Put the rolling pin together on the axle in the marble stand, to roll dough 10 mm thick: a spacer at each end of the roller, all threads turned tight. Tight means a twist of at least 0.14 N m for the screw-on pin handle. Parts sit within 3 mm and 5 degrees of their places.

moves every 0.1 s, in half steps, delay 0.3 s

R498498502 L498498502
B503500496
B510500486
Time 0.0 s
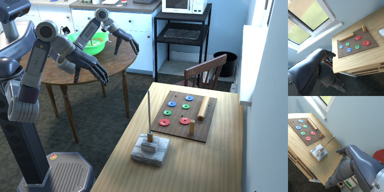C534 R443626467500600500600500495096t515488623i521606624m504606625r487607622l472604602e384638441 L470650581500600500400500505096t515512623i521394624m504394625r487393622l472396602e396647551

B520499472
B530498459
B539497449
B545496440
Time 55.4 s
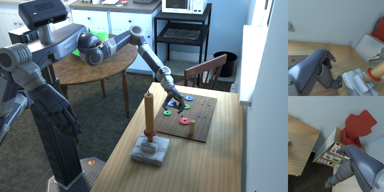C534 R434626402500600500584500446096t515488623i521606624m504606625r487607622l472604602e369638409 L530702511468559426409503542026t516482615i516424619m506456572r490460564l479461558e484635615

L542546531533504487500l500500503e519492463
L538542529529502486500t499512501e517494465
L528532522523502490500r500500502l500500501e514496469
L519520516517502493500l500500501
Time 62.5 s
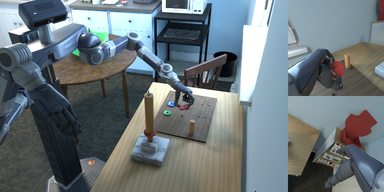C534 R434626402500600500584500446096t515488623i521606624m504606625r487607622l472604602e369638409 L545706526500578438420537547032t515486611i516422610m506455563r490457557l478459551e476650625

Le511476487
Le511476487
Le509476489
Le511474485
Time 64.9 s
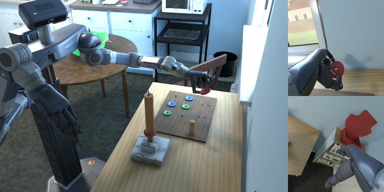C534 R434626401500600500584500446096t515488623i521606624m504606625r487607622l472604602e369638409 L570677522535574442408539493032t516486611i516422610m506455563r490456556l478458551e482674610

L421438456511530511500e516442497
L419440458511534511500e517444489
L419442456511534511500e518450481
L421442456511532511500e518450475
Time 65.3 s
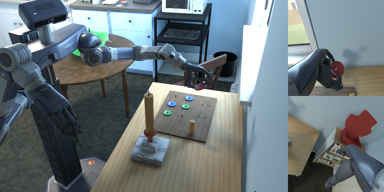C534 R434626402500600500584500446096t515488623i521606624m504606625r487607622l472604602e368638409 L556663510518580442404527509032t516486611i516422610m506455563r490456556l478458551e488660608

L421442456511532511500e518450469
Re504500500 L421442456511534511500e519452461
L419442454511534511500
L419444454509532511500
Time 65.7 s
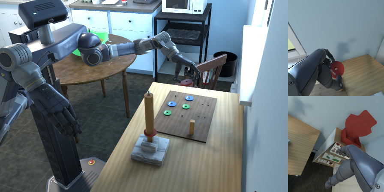C534 R434626401500600500584500446096t515488623i521606624m504606625r487607622l472604602e368638409 L538651501497585447408518534032t516486611i516422610m506455563r490456556l478458551e491649603

L418456451509530511500
L418472449509528511500
L427484454507522509500
L445492466506516506500
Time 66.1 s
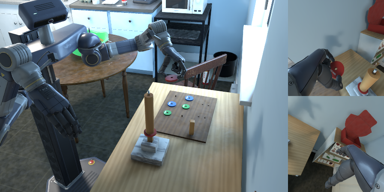C534 R434626401500600500584500446096t515488623i521606624m504606625r487607622l472604602e369638409 L519640490478588457418507556032t516486611i516422610m506455563r490456556l478458551e495640592

L465496481504510504500
L484498495
hold
L500498502498500500500
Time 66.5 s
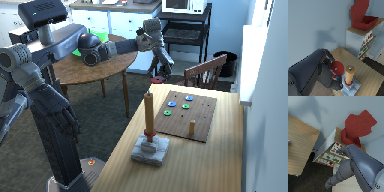C534 R434626401500600500584500446096t515488623i521606624m504606625r487607622l472604602e369638409 L507638482469588465426500567032t516486611i516422610m506455563r490456556l478458551e496637584

hold
hold
hold
hold
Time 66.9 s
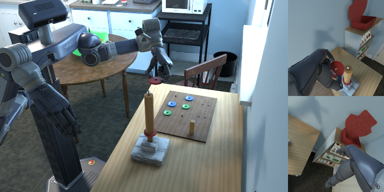C534 R434626401500600500584500446096t515488623i521606624m504606625r487607622l472604602e369638409 L507638482468588465426500567032t516486611i516422610m506455563r490456556l478458551e496637583

L500500504
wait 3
L487500491
L474500476502500498500
L465502463504500498500
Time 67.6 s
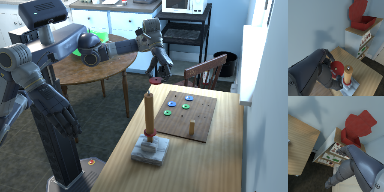C534 R434626401500600500584500446096t515488623i521606624m504606625r487607622l472604602e369638409 L507638482468588465426500567032t516486611i516422610m506455563r490456556l478458551e496637583

L461506459504500498500e501482466
L470514472e500488478
L485520487502500498500
L494514498
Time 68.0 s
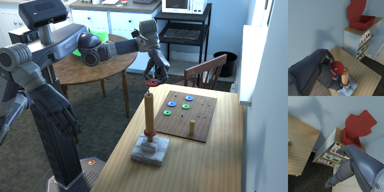C534 R434626401500600500584500446096t515488623i521606624m504606625r487607622l472604602e369638409 L501639476469589467426499567032t516486611i516422610m506455563r490456556l478458551e497635577

hold
hold
Lt499491498i501507499
hold
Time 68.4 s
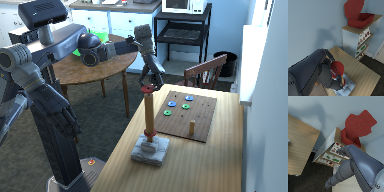C534 R434626401500600500584500446096t515488623i521606624m504606625r487607622l472604602e369638409 L498642473470590468426499567032t516486611i516422610m506455563r490456556l478458551e497635576

hold
L500502502
L500506502
L498510502
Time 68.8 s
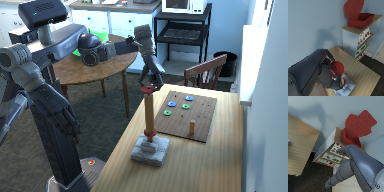C534 R434626401500600500584500446096t515488623i521606624m504606625r487607622l472604602e369638409 L498642473470590468426499567032t515485611i516421610m506455563r490456556l478458551e497635576

L498516504
L498518504
L500520502
L500518502
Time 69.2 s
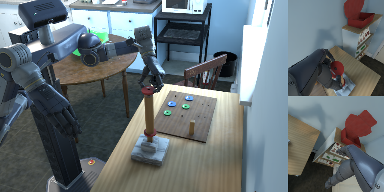C534 R434626401500600500584500446096t515488623i521606624m504606625r487607622l472604602e369638409 L498644473470590468426499567032t515485611i516421610m506455563r490456556l478458551e497636577

L498512502
hold
hold
Lt501493499i501507500
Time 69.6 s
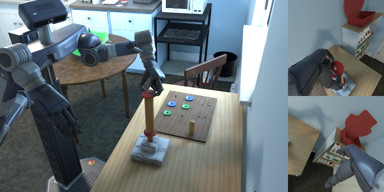C534 R434626401500600500584500446096t515488623i521606624m504606625r487607622l472604602e369638409 L498648473470590468426499567032t515485610i516421610m506455563r490456556l478458551e497639578

Lt503498505i499500508m500500501r500501500
Lt500508512i499486514m500501505r500501502l501501501
Lt499521513i498475511m500500507r500502506l501502503
Lt497524507i500481505m500499507r500502508l501502506
Lt499517501i501492501m500500506l500501504
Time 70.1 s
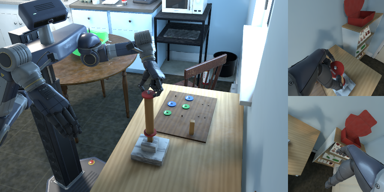C534 R434626401500600500584500446096t515488623i521606624m504606625r487607622l472604602e369638409 L498648473470590468426499567032t517485613i515421615m506455564r490457556l478458551e497639577

Li501498500m500501504r500501504
Lt501504499i501497499l500500502
hold
Lr500500501
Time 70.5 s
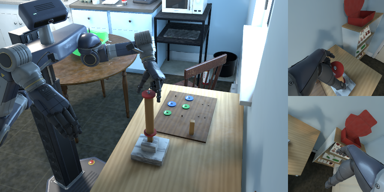C534 R434626401500600500584500446096t515488623i521606624m504606625r487607622l472604602e369638409 L498649473470590468426499567068t515510624i515397624m506456573r490459564l478460556e497639577

Ll500500501
hold
hold
Ll501501501
hold
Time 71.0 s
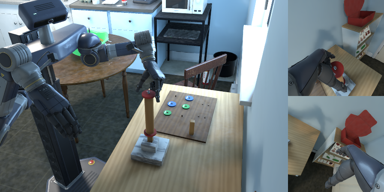C534 R434626401500600500584500446096t515488623i521606624m504606625r487607622l472604602e369638409 L498648473470590468426499567070t515512623i515398625m506457574r490460566l479461560e497639577

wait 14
L516494521t500494501i500502500
L535494541t500484501i500510500
L554506554502496498500t500484501i500510500e497510540
L568522557506490496500t500486500i500507499e495506538
L570548548513484493500t499487500i499509499e496512528
L567570535517478491500t499493500i499511500e497510518
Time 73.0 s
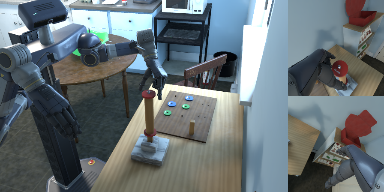C534 R434626401500600501584500446096t515488623i521606624m504606625r487607622l472604602e369638409 L503648478470590468426499567055t516502624i515406627m506457574r490460566l479461560e497640583

L566578527519476491500t500494500i500505500
L564580525519476489500t500496500i500505500
L562580525519478489500t501491499i501509499r500500499l500500499
L564580525519478489500t500499500i500503500r499500500l500499500e503508490
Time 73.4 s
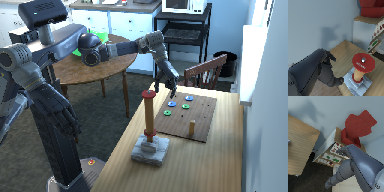C534 R434626402500600500584500446096t515488623i521606624m504606625r487607622l472604602e369638409 L520660488479594474417497556036t515488624i515418625m506457574r490460566l479461560e496643588

L564580525517476489500t501489499i501512499m500500499r500500499l500500499
L564578525517476489500t500503501i500497501m500500501r500500501l500500501
L562578525517476489500i500496500m500500501r500500501
L558572523517478489500m500500501r500500501e504512472
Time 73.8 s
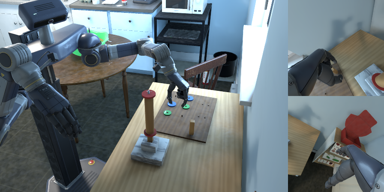C534 R434626402500600500584500446096t515488623i521606624m504606625r487607622l472604602e369638409 L535678493489598485409496540027t515482624i515424625m506457574r490460566l479461559e497645587

L547558518515482491500
L531538512510488495500r500500499
L513520507504494496500
hold
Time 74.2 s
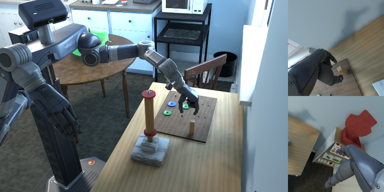C534 R434626401500600500584500446096t515488623i521606624m504606625r487607622l472604602e369638409 L548695499498600497403499524030t515484625i515422625m506457574r490460567l479461560e497649581

hold
hold
L500520502500504500500t500495499i500504500
L500544502500508500500t500494499i500505500
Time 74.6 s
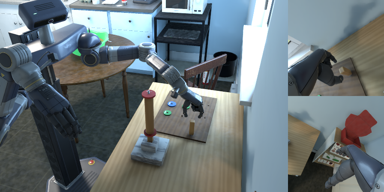C534 R434626401500600500584500446096t515488623i521606624m504606625r487607622l472604602e369638409 L552699500500600500402500520031t515485625i515421625m506457574r490460566l479461560e498650580

L500552502t500495500
L500544502t500496500i500504500
L498524502i500504500
L498506500t500497500i500504500
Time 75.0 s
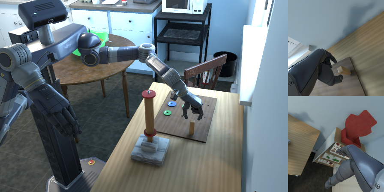C534 R434626401500600500584500446096t515488623i521606624m504606625r487607622l472604602e369638409 L552705500500600500403500524025t515480624i515425625m506457574r490460566l479461560e497654581

Lt500497500i500504500
Lt500497500i500504500
Lt500496500i500504500
Li500504500
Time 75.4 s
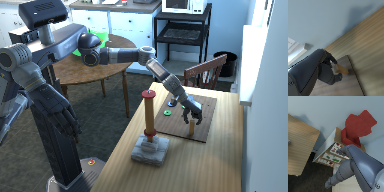C534 R434626401500600500584500446096t515488623i521606624m504606625r487607622l472604602e369638409 L552710500500600500403500524019t516477624i515430625m506457574r490460566l479461560e497656580

Lt500496500i500504500
Lt500496500i500504500
Lt499496500i500505500
Lt500498499i500503499
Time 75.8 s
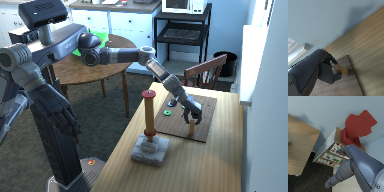C534 R434626401500600500584500446096t515488623i521606624m504606625r487607622l472604602e369638409 L552710500500600500403500523013t516473624i516434625m506457574r490460566l479461560e497656580

Lt500492498i501508498m500500498r500500498l500500498
Lt501487496i502513496m500500497r500500497l501500497
Lt501486496i502513496m500500497r500500497e500496498
R498494502 L498494502t501485496i502514496m500500497r500500497l501499497
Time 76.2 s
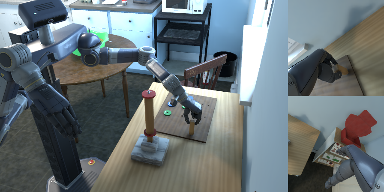C534 R434626401500600500584500446096t515488623i521606624m504606625r487607622l472604602e369638409 L552710500500600500403500523011t515472624i515436626m506457574r490460566l479461560e497656580

R498486502e502488500 L498486502m500500497r500500497e500484498
R498478504e502480500 L500478502m500500497r500500497l500500498e500476498
R498470504e502472500 L500470504m500500497r500500497l500500498e500470498
R498464502e502466500 L498462504e500466498
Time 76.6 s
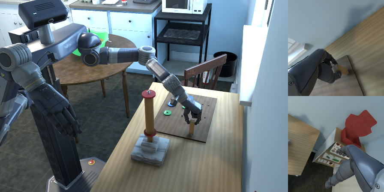C534 R434625401500600500584500446096t515488623i521606624m504606625r487607622l472604602e369637409 L552710500500600500403500524009t515471624i516437625m506456571r490460562l479460556e497654580

R498456502e504458500 L498454502m500500497r500499497l500499498e500462498
R498450502e506452500 L498448502e500458496
R498450502e504454500 L498452502t502486496i502514495m500500497l500499498e500458496
R500454502e502456500 L500454502e500456496
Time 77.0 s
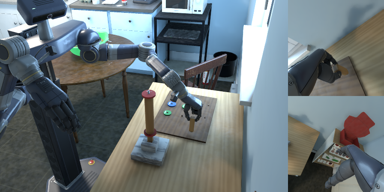C534 R434618401500600500584500446096t515488623i521606624m504606625r487607622l472604602e369629409 L552702500500600500403500524009t515471624i516437626m507456567r490460559l479460554e497647581

R500456502e502456500 L500456500m500499498r499499499l500499499e500458496
R498456502e502458500 L498456500e500458496
R498456504e502458500 L498456502e500460498
R498460504e502462500 L498458502r500498499e500462498
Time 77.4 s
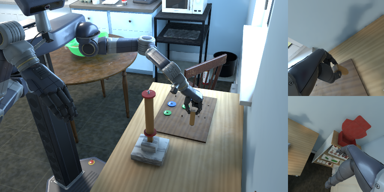C534 R434607401500600500584500446096t515488623i521606624m504606625r487607622l472604602e369619409 L552692500500600500403500523009t516471624i515437625m507456564r490459557l478459552e497637581

R498466502e502466500 L498464502e500466498
R498468502e502470500 L498470502e500470496
R498466502e502468500 L498466502e500470498
R498466502e502468500 L498466502e500468498
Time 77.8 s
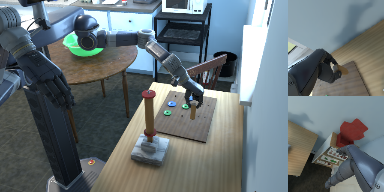C534 R434598402500600500584500446096t515488623i521606624m504606625r487607622l472604602e369610409 L552683500500600500403500523010t516471624i515437625m507455563r490458556l478458551e497628581

R498468504e502470500 L498466502e500470496
R498468504e504470500 L500468502e498472496
R498464502e502466500 L500466502e500466496
R498466502e502466500 L498466502e500466496
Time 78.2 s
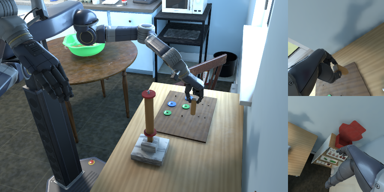C534 R434591401500600500584500446096t515488623i521606624m504606625r487607622l472604602e369603409 L552676500500600500403500524010t516471624i515437625m507455563r490457556l478458551e497621581

R498468502e502470500 L498468502e498470496
R498462502e502464500 L498462502e498464498
R498456504e504458500 L498456502e500460498
R498458504e504460500 L498458502e500462498
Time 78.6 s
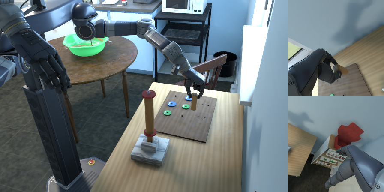C534 R434584401500600500584500446096t515488623i521606624m504606625r487607622l472604602e369596409 L552669500500600500403500524010t516471624i515437625m507455563r490457556l478458551e497614581

R498462504e502464500 L498462502e500464496
R498466502e502466500 L498464502e500466496
R498466502e502468500 L498464502e500468496
R498466502e502468500 L498466502e500468498
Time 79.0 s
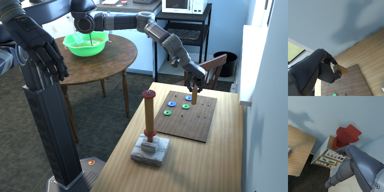C534 R434575402500600500584500446096t515488623i521606624m504606625r487607622l472604602e369587409 L552660500500600500403500524010t516471624i515437625m507455563r490457556l478458551e497605581

R498466502e502468500 L498466502e500468496
R498468502e502470500 L498468502e498470496
R498464504e504466500 L498462502e498464496
R498460504e504460500 L498460502e500462496
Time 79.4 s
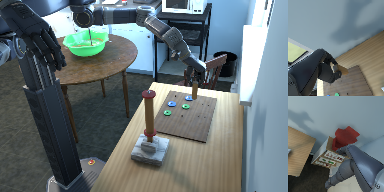C534 R434568401500600500584500446096t515488623i521606624m504606625r487607622l472604602e369580409 L552653500500600500403500524010t516471624i515437625m507455563r490457556l478458551e497598581

R498462502e502462500 L500462504e500464496
R498462502e502464500 L498464504e500464496
R498466504e502466500 L498464502e500464496
R498472504e502472500 L498470502e498470496
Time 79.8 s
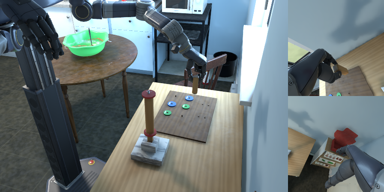C534 R434560401500600500584500446096t515488623i521606624m504606625r487607622l472604602e369572409 L552645500500600500403500524010t516471624i515437625m507455563r490457556l478458551e497590581

R498480502e500478498 L498478502e500476496
R498488502 L498488502e500484494
Le500498494
hold
